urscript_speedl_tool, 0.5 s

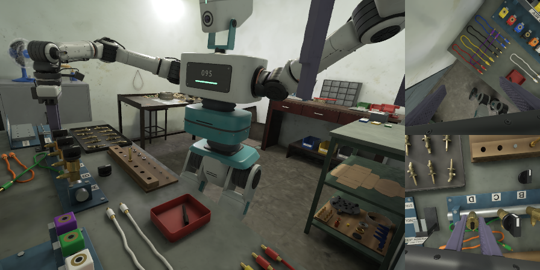R -468 259 658, 0 100 0, 47 0 -88, 27. L 207 20 278, 0 100 0, -100 0 0, 128. Base. Camera 1195, 2 32 95, 100 -8 0

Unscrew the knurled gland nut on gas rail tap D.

speedl(in_tool([0.000, 0.000, 0.002, 0.00, 0.00, -2.23]), a=5) # right
rq_move(255) # right
speedl(in_tool([0.000, 0.000, 0.000, 0.00, 0.00, 0.00]), a=5) # left
rq_move(0) # left
set_base([0.000, 0.000, 0.000])
